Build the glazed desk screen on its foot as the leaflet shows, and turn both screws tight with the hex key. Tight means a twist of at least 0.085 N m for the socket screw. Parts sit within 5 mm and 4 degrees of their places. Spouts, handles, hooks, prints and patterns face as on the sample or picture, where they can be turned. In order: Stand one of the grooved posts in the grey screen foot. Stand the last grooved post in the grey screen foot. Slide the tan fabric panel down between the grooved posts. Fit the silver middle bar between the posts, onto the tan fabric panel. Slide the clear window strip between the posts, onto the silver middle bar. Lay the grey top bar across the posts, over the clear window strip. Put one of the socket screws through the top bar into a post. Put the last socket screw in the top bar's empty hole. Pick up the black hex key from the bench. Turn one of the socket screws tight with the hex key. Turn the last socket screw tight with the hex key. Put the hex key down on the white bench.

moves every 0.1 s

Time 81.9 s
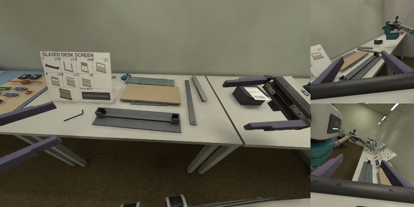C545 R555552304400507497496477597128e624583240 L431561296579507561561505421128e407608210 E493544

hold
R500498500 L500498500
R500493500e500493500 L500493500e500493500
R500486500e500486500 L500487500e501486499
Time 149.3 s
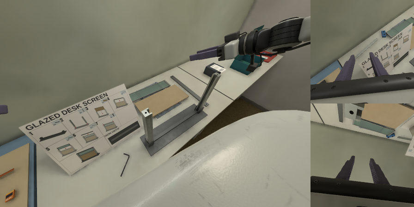C550 R545559373439549562428499430050e611485272 L388560294493575566600501510049e373543186 E472550

R486511499497499503500
R475518498495498507500
R466524497494497509500
R460528495492496511500
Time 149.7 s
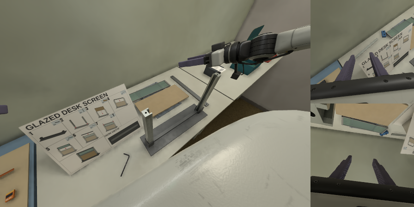C550 R533568371431547555432486428070e615494281 L388560294493575566600501510049e373543186 E472550

R457528493491497513500
R458525492491499514500
R460521492491500514500
R463518493491501515500
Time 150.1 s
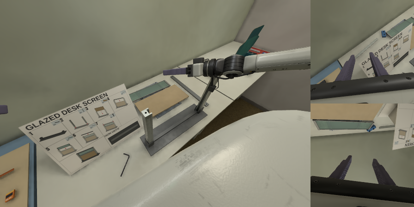C550 R516578369422540549438464430070e621518293 L388560294493575566600501510049e373543186 E472550

R468516494491502514500
R475512494492502511500
R485508497494503509500
R491505500495504508500 Le501499500
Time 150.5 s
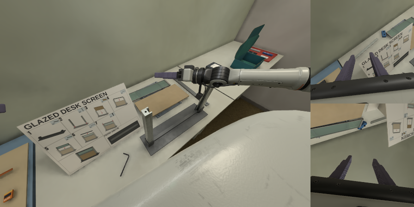C550 R505582367417531547444446438070e622539297 L388559294493575566599501510049e373543186 E472550

R491506500494505509500e498534496
R491509499492507511500 Le501496499
R492511501490508512500
R494512503490509512500e491552484
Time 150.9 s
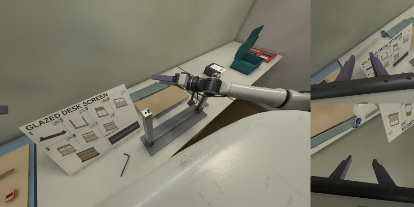C550 R501588367418524552448430451070e620558293 L388560294493575566600501510049e373543186 E472550

R498513503490509511500e489553478
R503514503490509510500
R507516504489510509500
R509518504489511509500
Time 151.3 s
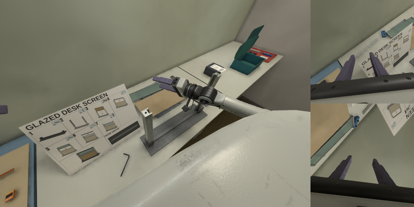C550 R503595368423521561456414473070e615579283 L388560294493575566600501510049e373543186 E472550

R511519503489511509500e482538468
R514521502489511508500e481535466
R517524501488512507500e482528467
R518526499488512507500e483523468
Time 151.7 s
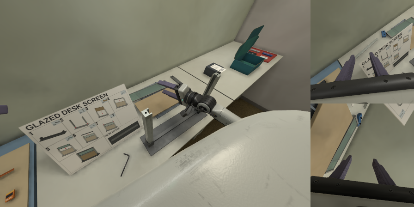C550 R509605369432524570464407497070e608593269 L388560294493575566600501510049e373543186 E472550

R519527497488511506500e484520468
R520528496488511506500e483517469
R520529494488512506500e484513469
R520530492489511505500e485511471
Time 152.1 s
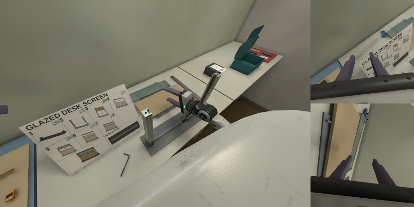C550 R518618367442531575475405520070e601600256 L388560294493575566600501510049e373543186 E472550

R517525492491509504500e487508476
R513517494493507502500
R507510497495504501500
R503504499
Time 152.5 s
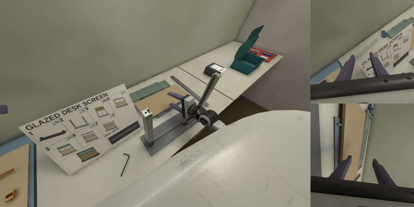C550 R523624364448536577480407530070e597602248 L388560294493575566600501510049e373543186 E472550

hold
R500500500
hold
R498502501
R496505503e492505500
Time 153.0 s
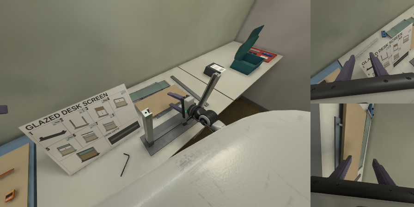C550 R523625365448536577480407530070e597603248 L388560294493575566600501510049e373543186 E472550

R495508505e487508499
R494511506501501501500e486508500
R496512504e491505501
R499509500
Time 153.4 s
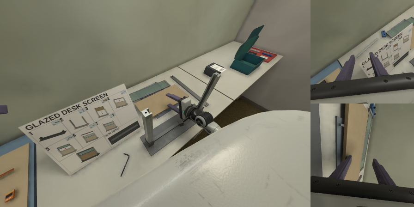C550 R521629367448535578481406530070e592605248 L388560294493575566599501510049e373543186 E472550

R503506495
R506503491
R509503488
R509503487
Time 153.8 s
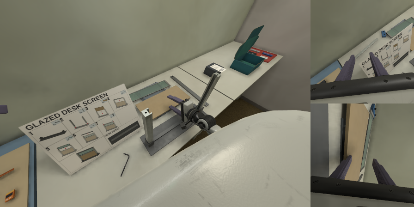C550 R524630363448535578481406529070e594604245 L388560294493575566600501510049e373543186 E472550

R508502487
R507499490
R507497490
R509498487
